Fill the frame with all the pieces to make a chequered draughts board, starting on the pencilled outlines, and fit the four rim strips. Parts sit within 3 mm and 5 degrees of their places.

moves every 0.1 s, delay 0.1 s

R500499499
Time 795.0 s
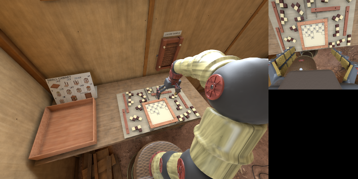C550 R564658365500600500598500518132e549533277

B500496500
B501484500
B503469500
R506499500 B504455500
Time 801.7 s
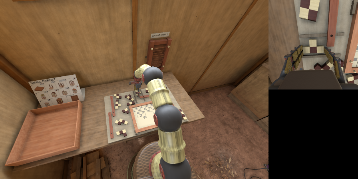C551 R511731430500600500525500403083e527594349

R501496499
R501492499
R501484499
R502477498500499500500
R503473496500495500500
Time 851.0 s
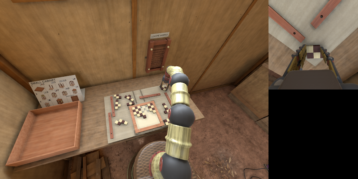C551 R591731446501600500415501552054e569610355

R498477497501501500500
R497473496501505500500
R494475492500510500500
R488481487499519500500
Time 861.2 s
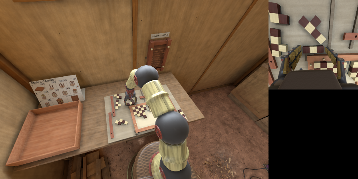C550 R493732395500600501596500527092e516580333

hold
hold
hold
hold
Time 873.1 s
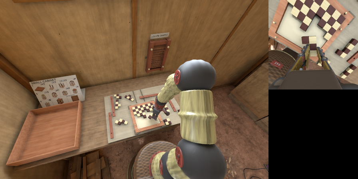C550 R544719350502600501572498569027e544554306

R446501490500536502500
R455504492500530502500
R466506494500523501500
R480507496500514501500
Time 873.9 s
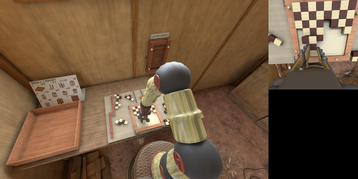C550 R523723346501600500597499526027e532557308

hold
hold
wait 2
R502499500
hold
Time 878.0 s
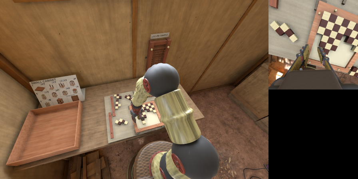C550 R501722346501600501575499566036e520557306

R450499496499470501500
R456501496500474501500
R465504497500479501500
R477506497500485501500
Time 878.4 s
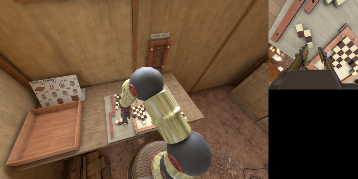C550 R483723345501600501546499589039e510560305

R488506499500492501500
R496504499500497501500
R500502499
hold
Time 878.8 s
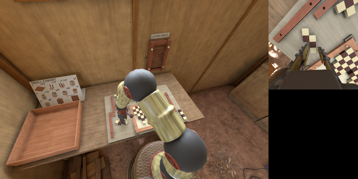C550 R479725344501600500539499592039e507562306

R501499499500500501500
hold
hold
R501501499
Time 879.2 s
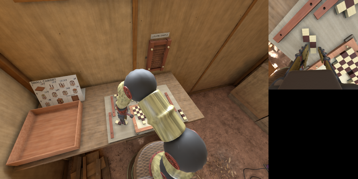C550 R479726344500600500539500592039e507562306

R501503499
R501506499
R500507500
R501508500
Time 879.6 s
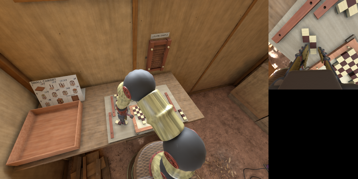C550 R479728344500600500539500592039e506564308

R501507500
R501505499
R501502499500500500479
R501500499
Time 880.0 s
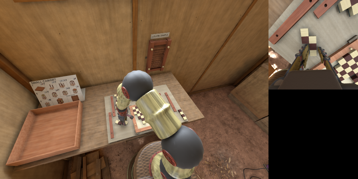C550 R479731344500600500539500592039e505566309

hold
hold
hold
hold
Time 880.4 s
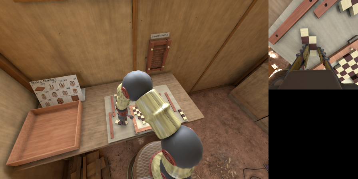C550 R479731344500600500539500592028e505566309

hold
hold
R501498499
R501496499
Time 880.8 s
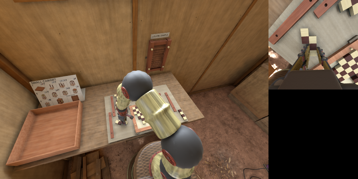C550 R479731344500600500539500592027e505566309

R501493499
R502485499
R503478499500501500500
R507474501500503500500
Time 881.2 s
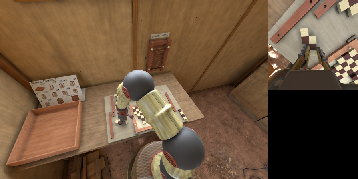C550 R480726344500600500539500592027e507563306

R514475503500506500500
R526482505500510500500
R538489507500515500500
R548495509500519500500
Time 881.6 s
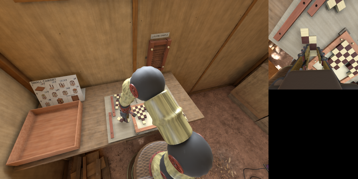C550 R489719347500600500552500586027e515557304

R553498511500521500500
R556499511500522499500
R557499512500523499500
R557498512500523499500
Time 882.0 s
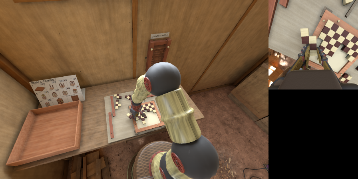C550 R511719351499600500576501565027e527556307

R557499512501523499500
R555499511501522499500
R552501510500521499500
R543503509500517498500
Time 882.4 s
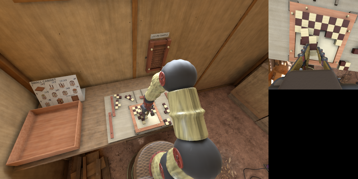C550 R533719356499600500592501539027e539556310

R533506507500513498500
R519507504500508499500
R509507501500504499500
R503505500501501499500
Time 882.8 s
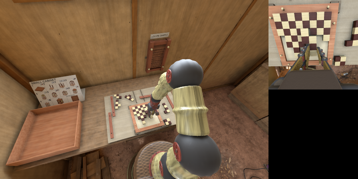C550 R542723358500600499597500526027e543558313

R501502500
hold
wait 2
R501500499
R501501499
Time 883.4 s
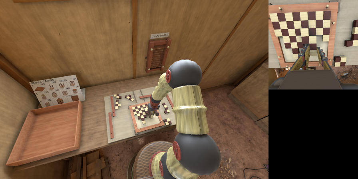C550 R542723358500600500597499526027e543559314

R500502499
R500503499
R500504499
R501504499
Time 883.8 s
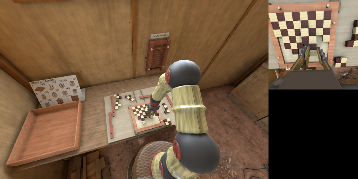C550 R542725358500600500597499526027e543560315

R501504499
R501504499
R500504499
R500504500
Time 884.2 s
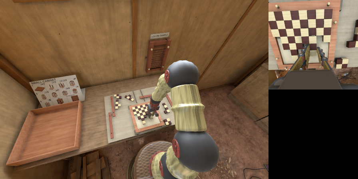C550 R542727358500600500597500526027e543562317

R500503500
R501502500
R501501500
hold
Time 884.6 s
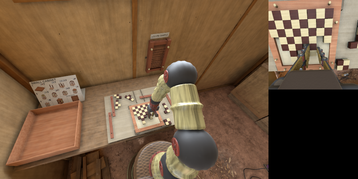C550 R542729358500600500597499526027e543563318

hold
R500499499500500500510
R500499499500500500507
hold
hold
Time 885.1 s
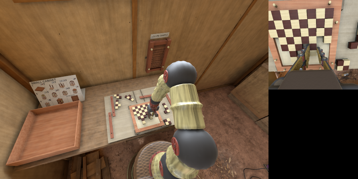C550 R542730359500600500597500526029e543563318

R501498499
R501495499
R501492499
R502486499500502500500
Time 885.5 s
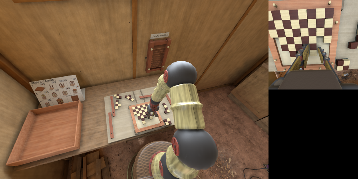C550 R542729358500600500597499526037e543562317

R504482498500504500500
R510483496500511500500
R517489492499519500506
R526495491500528500500
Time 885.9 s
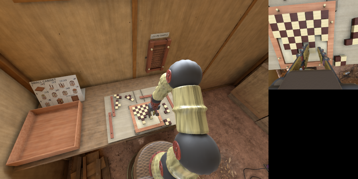C550 R545723357501600500599499515034e546558313

R533498489500535500518
R537499487500540500500
R538499486500542500528
R538499486500543500500
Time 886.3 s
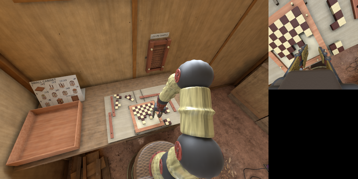C550 R558722353500600500594500465051e554557310

R538499486500542499500
R537499487500541499500
R534500487500539499500
R529502489500532499500
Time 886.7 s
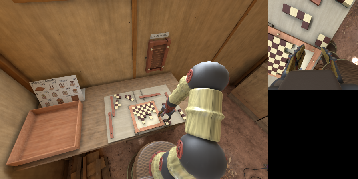C550 R573723348500600500557501418067e563557308

R522504492500524499500
R513505495500515499500
R505505497500507499500
R501503498500502500500
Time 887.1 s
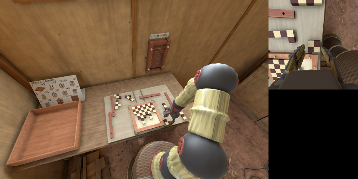C550 R581725345500600501529501404067e566559308

hold
hold
R499499499500500499500
R499499499
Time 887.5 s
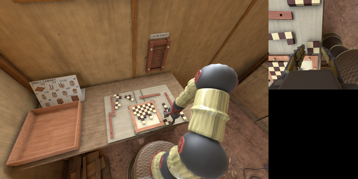C550 R581726345500600500529501404067e567559308

hold
hold
R500500499
R500503499
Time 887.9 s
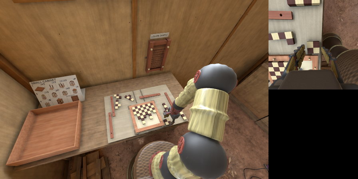C550 R581726345500600500529500404067e567559309

R500506499
R500508499
R500508499
R499507499
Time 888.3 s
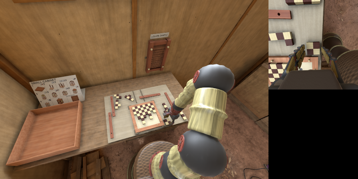C550 R581729345500600500529500404067e568562311

R499505499
R499503498500500500479
hold
R500499499
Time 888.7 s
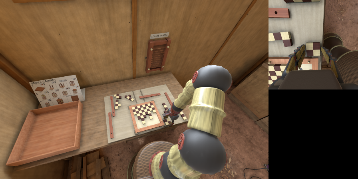C550 R581732345500600500529500404067e568563312

hold
hold
hold
hold
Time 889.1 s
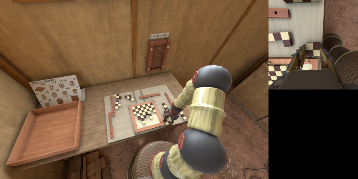C550 R581732345500600500529500404055e568564312

hold
R499498499
R499496499
R499493499
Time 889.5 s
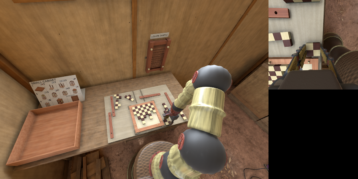C550 R581731345500600500529500404054e568563312

R500485499
R499478499500499500500
R496474499500495500500
R491476498500491500500
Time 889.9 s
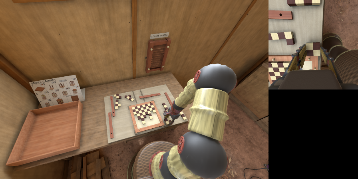C550 R581724345500600500531500405054e566558307

R484482498500483500500
R477489499500475500500
R470495498499468500500
R467498498500464501500
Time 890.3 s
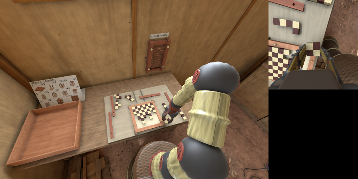C550 R572719345501600500560499420054e560554304

R466499497500462501500
R466499496500461501500
R465499497500461500500
R465499498500462501500
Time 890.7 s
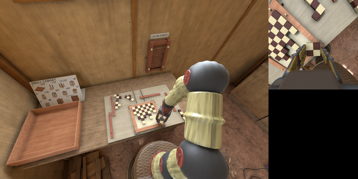C550 R558719344501600500593499464054e552553304

R466499498500463501500
R469500498500465501500
R475503498500471501500
R481506498500478501500
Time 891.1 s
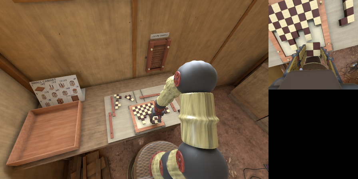C550 R546720344501600500599499513054e545553305

R489507499500487501500
R495507499500493501500
R499505499
R501502499
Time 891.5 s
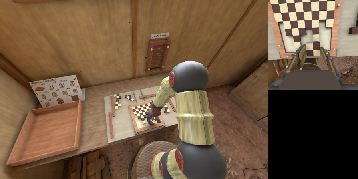C550 R542723343500600500597500526054e544556307

hold
R501499499
hold
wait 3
R501500500
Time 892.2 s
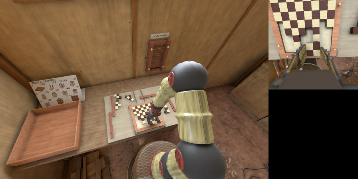C550 R542724343500600500597500526054e544556307

R500502500500500499500
R500504499
R500504499
R501504500
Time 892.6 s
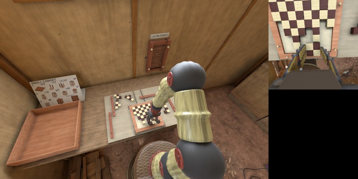C550 R542725344501600500597499526054e543557309

R501504501
R500504500
R500504499
R501504498
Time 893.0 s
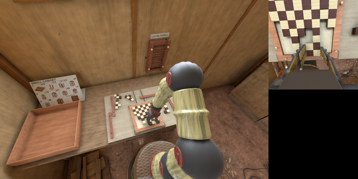C550 R542728344501600500597499526054e543559311

R501503498
R501502499
R501501499
hold
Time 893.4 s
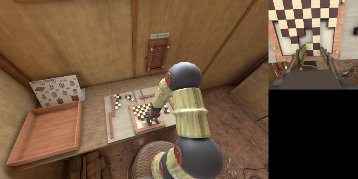C550 R542729344501600500597499526054e543560312

hold
hold
R500499499500500500510
R500499499500500500507
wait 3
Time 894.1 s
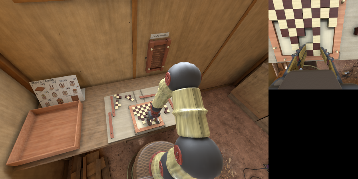C550 R542729344501600500597499526057e543560312

hold
R501497499
R501494499
R500489500
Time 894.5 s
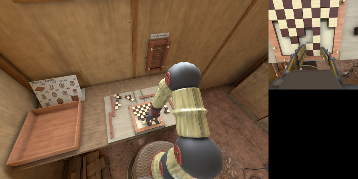C550 R542729344501600500597499526062e543560312

R499483502500499500500
R494482508500497500500
R487486516500494500500
R479493527500491500505
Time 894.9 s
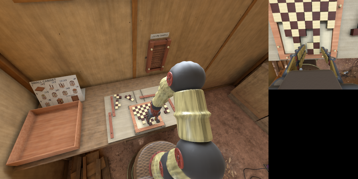C550 R540723347501600500596499528062e541556309

R472497538500489501500
R466498546500487501500
R463498549500485501500
R463498550500484500500
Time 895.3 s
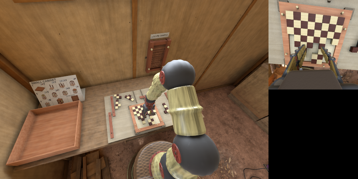C550 R528722362501600500590499544062e534560316

R463498550501485501500
R463498550501485501500
R463498550501485501500
R463498550501484501500
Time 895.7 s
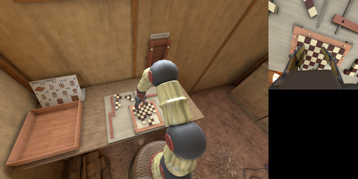C550 R513722383501600499578499563067e526568326

R463498550501484501500
R463498549501485501500
R464499548501486501500
R469501542501488501500
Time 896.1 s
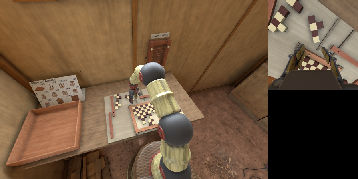C550 R497722404501600499562500578067e519579335

R476503533501490501500
R485504521501493501500
R493504511501496501500
R498503504
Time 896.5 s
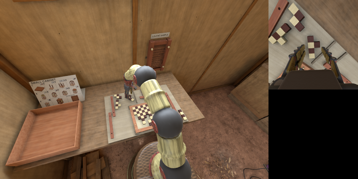C551 R488724416501600499551500586067e515587340

hold
hold
R501499499
hold
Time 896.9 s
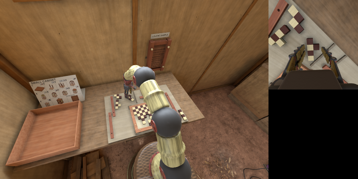C550 R487725417500600500551500586067e515587341

hold
hold
R501500499
R501503499
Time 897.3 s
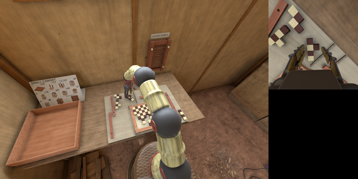C550 R487726417500600500551500586067e515588341

R501507499
R501508499
R501508499
R501506499
